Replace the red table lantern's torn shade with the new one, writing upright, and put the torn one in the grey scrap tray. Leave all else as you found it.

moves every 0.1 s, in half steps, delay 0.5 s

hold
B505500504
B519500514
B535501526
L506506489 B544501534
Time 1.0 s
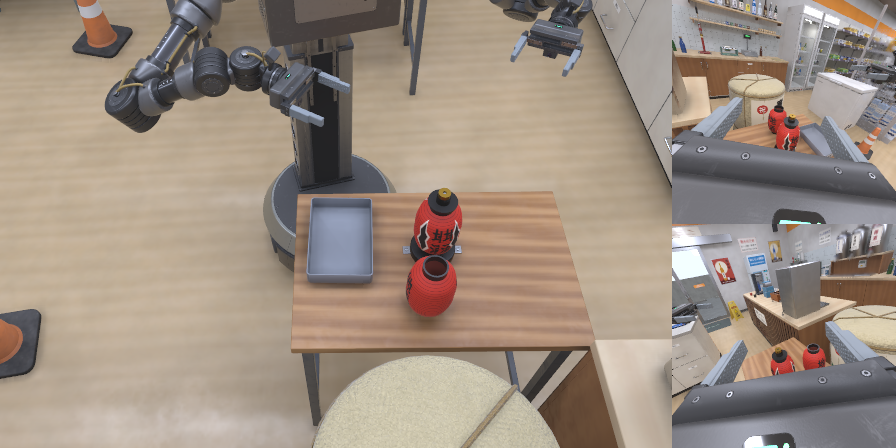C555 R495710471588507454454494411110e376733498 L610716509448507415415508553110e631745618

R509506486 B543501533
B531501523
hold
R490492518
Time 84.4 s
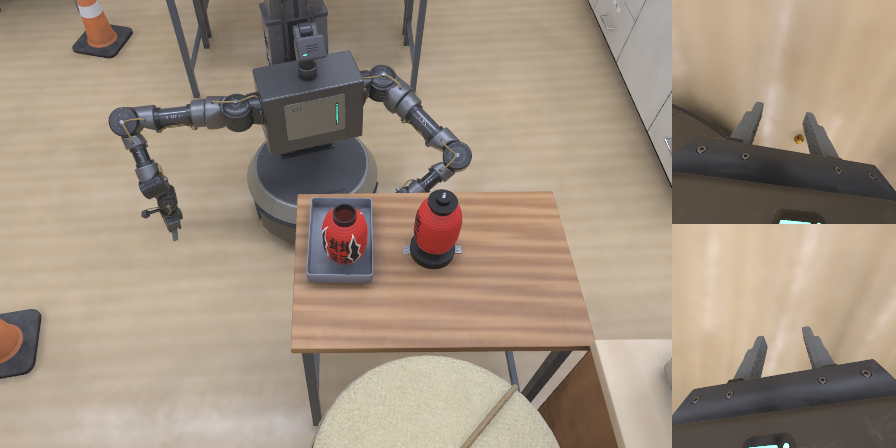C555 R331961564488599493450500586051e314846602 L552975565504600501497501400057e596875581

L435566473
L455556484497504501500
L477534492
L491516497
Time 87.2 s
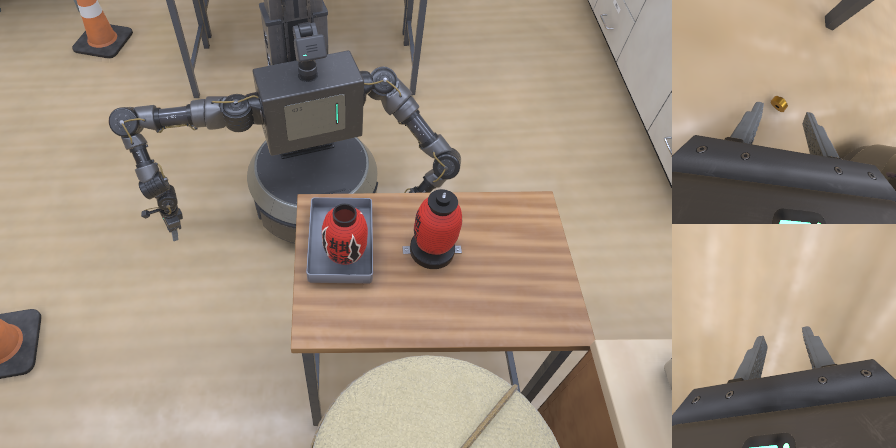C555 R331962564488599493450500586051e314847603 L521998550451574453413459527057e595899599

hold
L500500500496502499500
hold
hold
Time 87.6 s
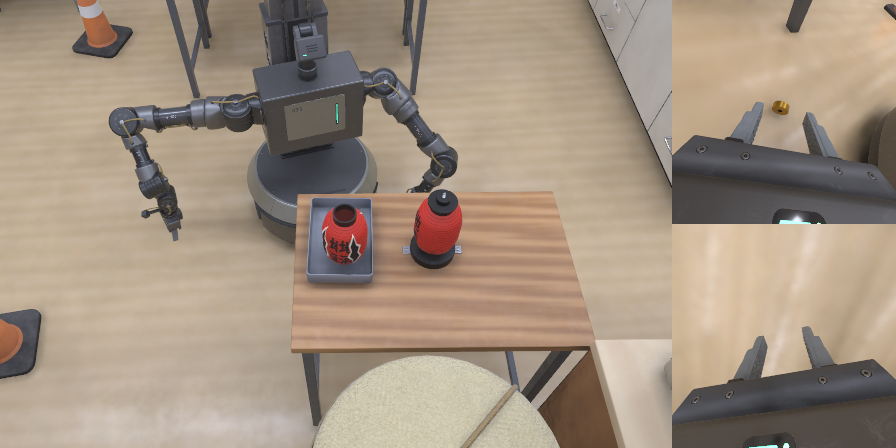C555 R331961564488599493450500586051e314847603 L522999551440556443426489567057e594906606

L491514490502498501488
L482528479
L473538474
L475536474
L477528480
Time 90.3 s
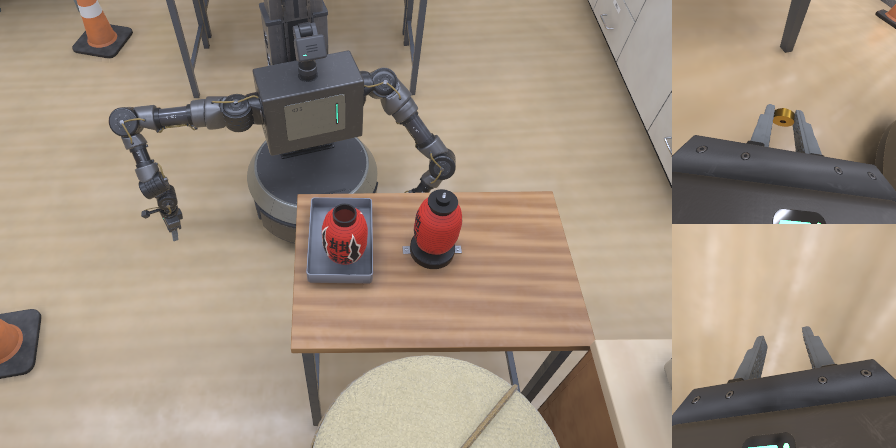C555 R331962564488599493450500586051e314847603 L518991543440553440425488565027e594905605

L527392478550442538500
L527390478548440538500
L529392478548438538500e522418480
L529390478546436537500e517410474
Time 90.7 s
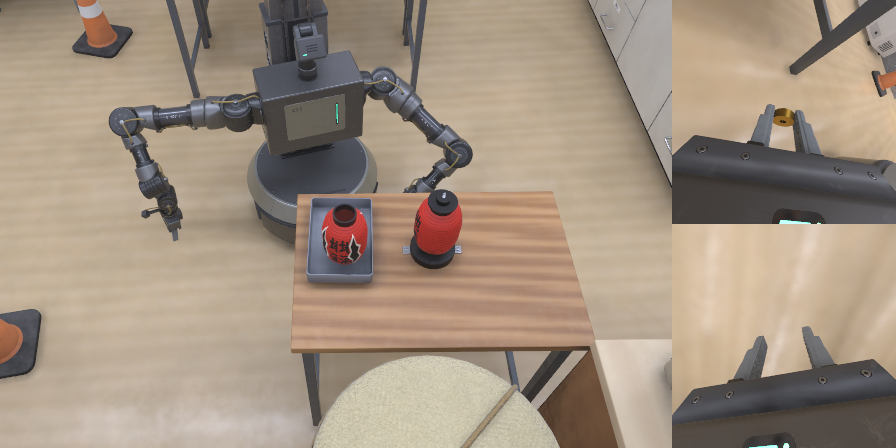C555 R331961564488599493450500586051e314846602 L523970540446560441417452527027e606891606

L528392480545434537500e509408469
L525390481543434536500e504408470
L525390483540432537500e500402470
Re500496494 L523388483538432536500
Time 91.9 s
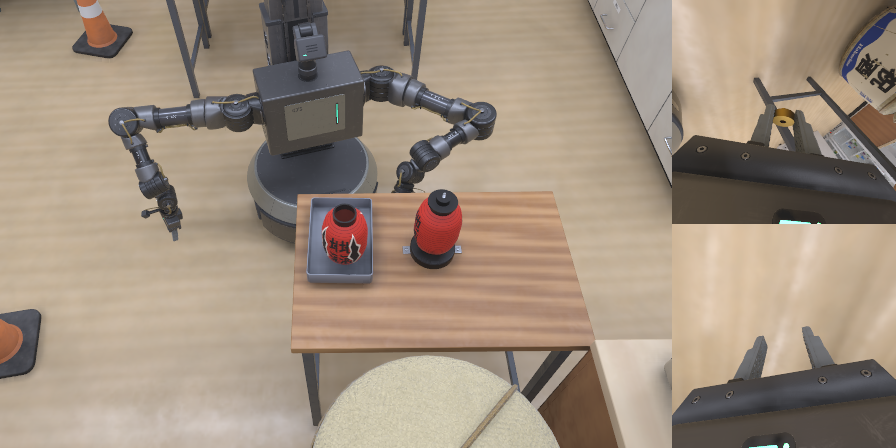C555 R331961564488599493450500586051e314846602 L538907530468577445517448416027e614842596

L506386502523424531500e463402510
L503396503519436525500e461402516
L501412504512458515500e468422519
L501438504506478508500e482454515
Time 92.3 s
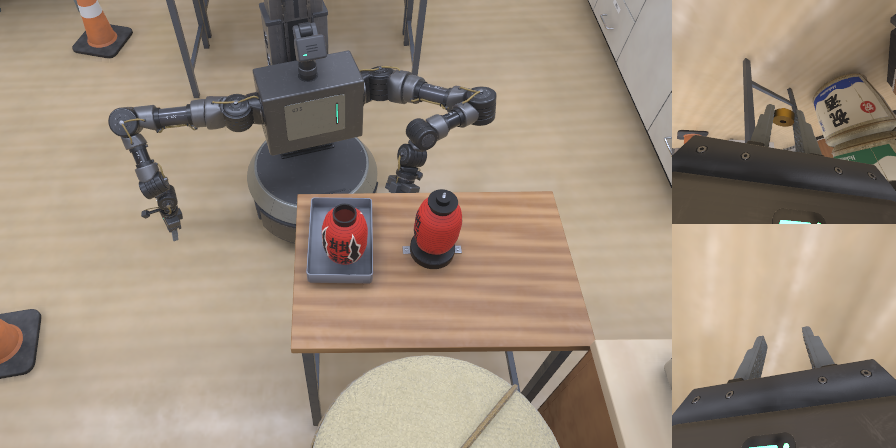C555 R331961564487599493450500586051e314846602 L541888528476581447559469425027e610823594

hold
hold
hold
hold
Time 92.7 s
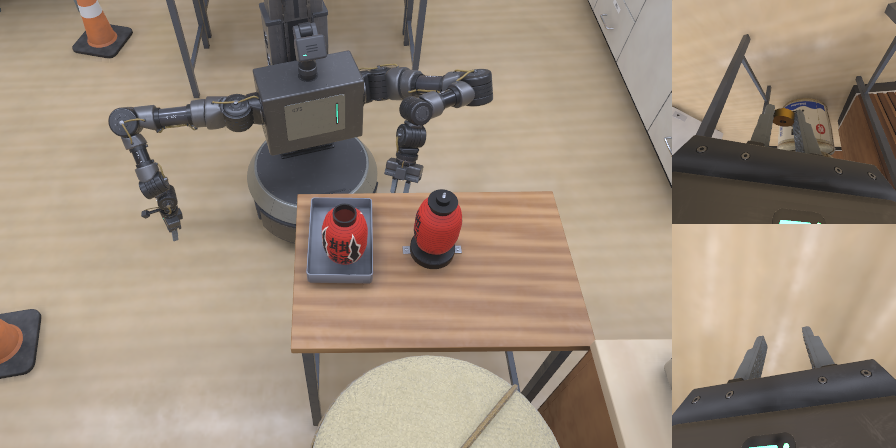C555 R331961564487599493450500586051e314846602 L542866529484585450592494461027e603804596

L500498500
hold
R500494500 L500492500
R500486500e500488500 L500486500e500486500
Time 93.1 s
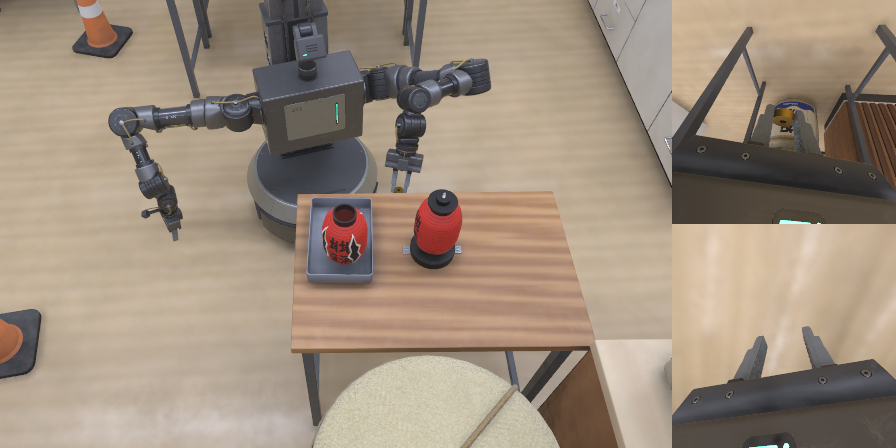C555 R331961564488599493450500586051e314846602 L542856529487587452597501475027e601799598

R500478500e500478500 L500478500e500476500
R500472500e501468496 L500472500e501468498
R500466500e501464498 L500468500e500466500
R500458500e500458500 L500458500e500458500
R500450500e499452502 L500450500e499452502
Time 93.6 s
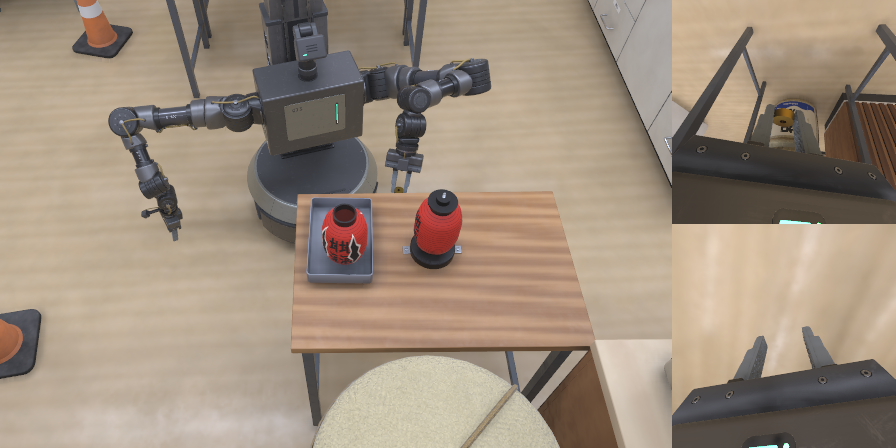C555 R331961564488599493450500586051e314846602 L542856529487587452597501475027e601798598

R500444500e500450506 L500444500e499448502
R499442502e499450508 L500442500e497448501
R500446500e500450506 L500444500e499450502
R500452500e500452500 L500450500e500452500
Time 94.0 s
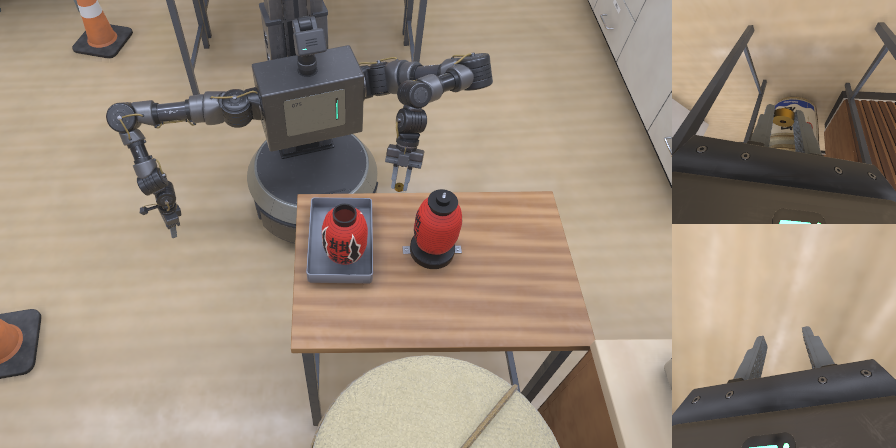C555 R331955564488599493450500586051e314841602 L542850529487586452597501475027e601793598

R500452500e501452498 L500452500e500452500
R500450500e500452500 L500452500e500452500
R500454500e501454498 L500454500e500454500
R500456500e500456500 L500454500e500454500
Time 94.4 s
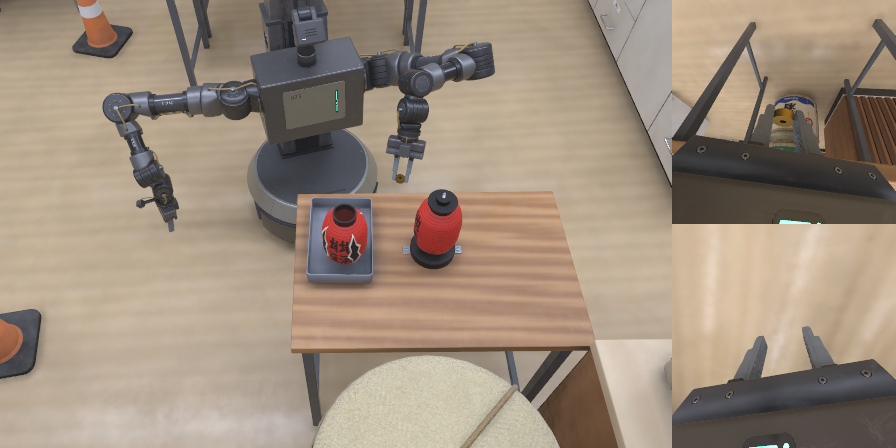C555 R331946564488599493450500586051e314831603 L542841529487587452597501475027e601784598

R500456500e501454498 L500456500e500454500
R500452500e500452500 L499452502e500452500
R500454500e501452498 L501454503e502454501
R500450500e500452500 L500450500e500452500
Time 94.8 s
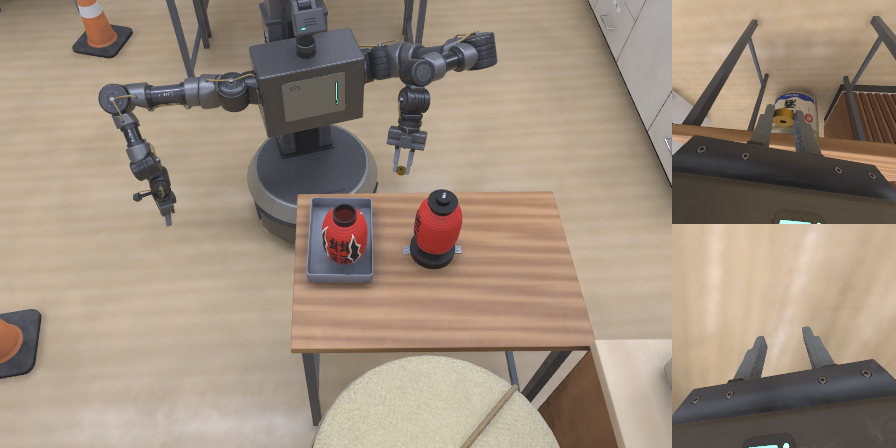C555 R331935564488599493450500586051e314822603 L542830529487586452597501475027e601774598

R500452500e500452500 L500452500e500454500
R500454500e500454500 L500452500e500454500
R500456500e500456500 L500454500e500454500
R500456500e500456500 L500456500e500454500
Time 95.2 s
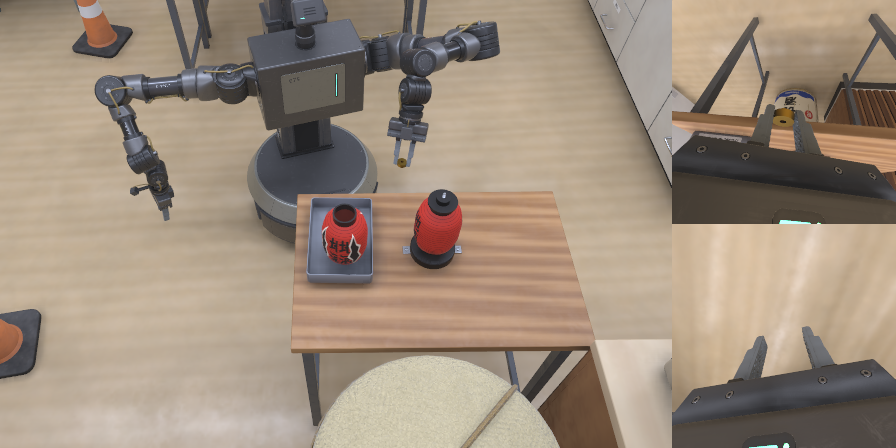C555 R331928564488599493450500586051e314813603 L542822529487586452597501475027e601765598

R500454500e500454500 L500456500e500454500
R500454500e501454498 L500454500e500454500
R500454500e501454498 L500454500e500454500
R500456500e501454498 L500454500e500456500
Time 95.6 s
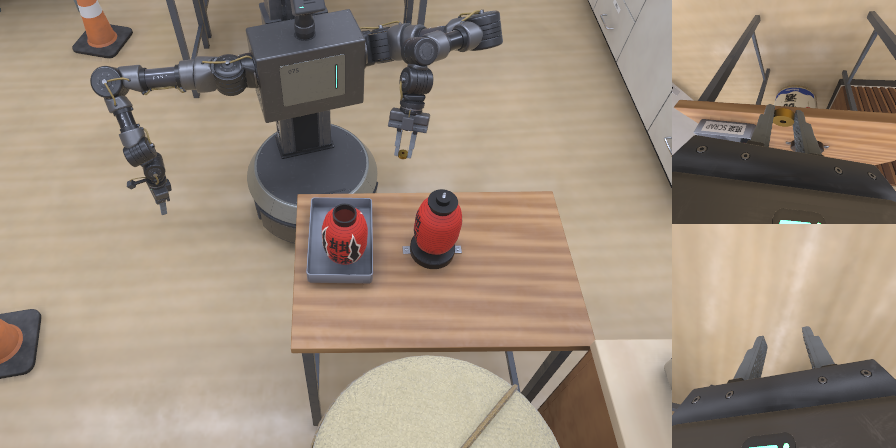C555 R331918564488599493450500586051e314804603 L542812529487586452597501475027e601757598

R500456500e500456500 L500456500e500456500
R500456500e500456500 L502456501e500456500
R500452500e499454502 L502452501e500452500
R499448502e499450502 L500448500e500450500
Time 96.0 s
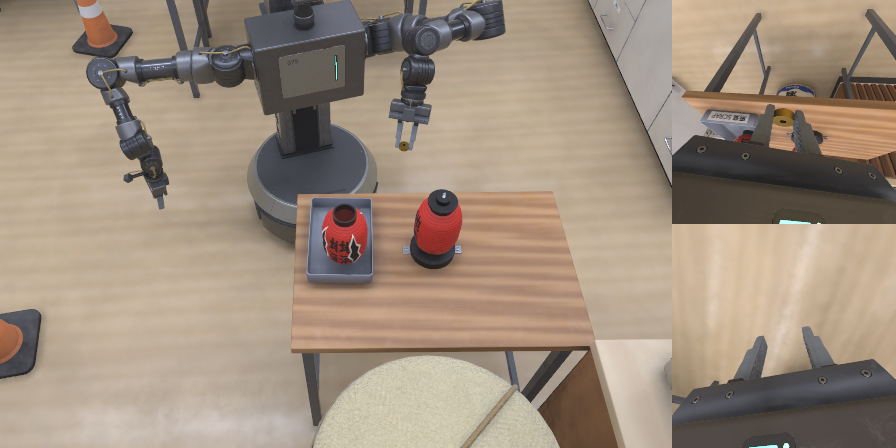C555 R331909564488599493450500586051e314796603 L542803529487586452597501475027e601748598

R500450500e500450500 L500450500e500450500
R502452501e501452498 L500452500e500452500
R500454500e500454500 L500452500e500452500
R500452500e500452500 L499452502e500452500
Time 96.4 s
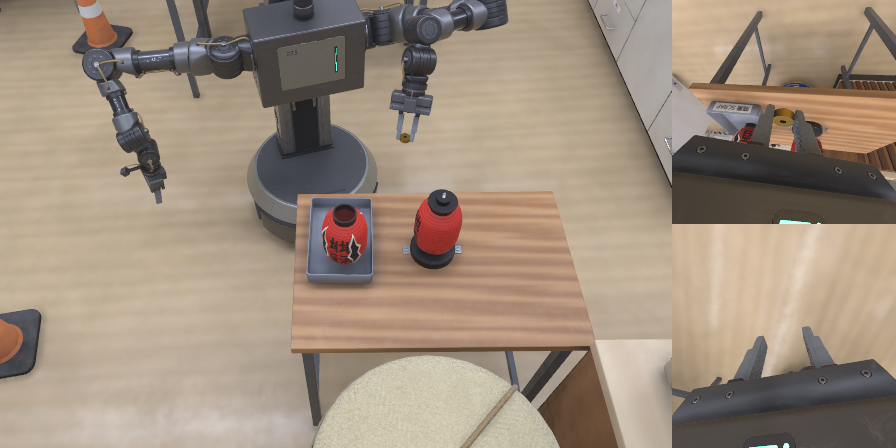C555 R331902564488599493450500586051e314787603 L542796529487587452597501475027e601739598

R500452500e500452500 L499452502e500452500
R500450500e500452500 L500452500e500452500
R500452500e500452500 L500452500e500452500
R500454500e501452498 L500452500e500452500
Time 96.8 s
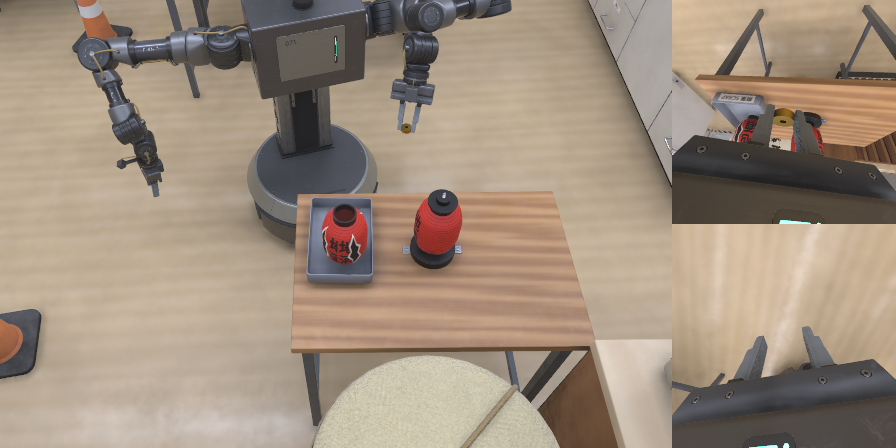C555 R331892564488599493450500586051e314778603 L542787529487586452597501475027e601730598

R500454500e501452498 L500452500e500452500
R500452500e500452500 L500452500e500452500
R500450500e499452502 L500452500e500452500
R502452501e500452500 L500452500e500452500
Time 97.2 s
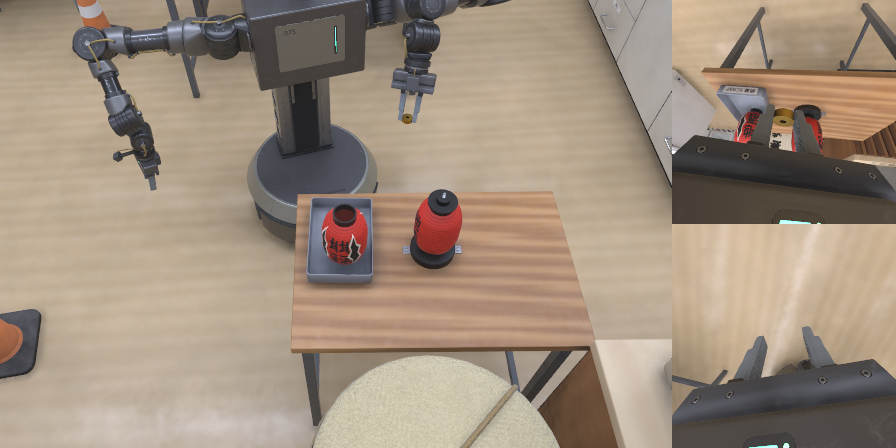C555 R331882564488599493450500586051e314769603 L542776529487586452597501475027e601721598

R500454500e501452498 L502454501e500454500
R500460500e500454494 L500460500e503456499
R500468500e501458492 L500468500e503462497
R500476500e500470494 L500474500e501472496
